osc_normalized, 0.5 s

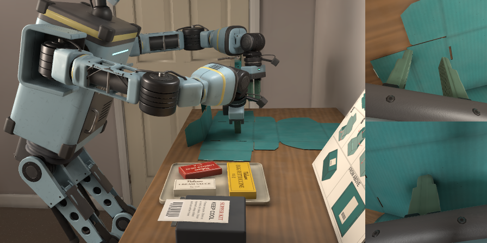R 556 -11 15, 2 43 -90, -1 -90 -43, 0. L 615 187 87, 3 -8 -100, -49 -87 6, 41. Base. Camera 584 -1270 390, -17 95 -26, 99 16 -5

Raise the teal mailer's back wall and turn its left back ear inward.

[0.000, 0.000, 0.000, 0.000, 0.000, 0.000, 0.99, 0.113, 0.085, -0.121, -0.045, 0.083, 0.530, 0.26, 0.000, 0.000, 0.000]
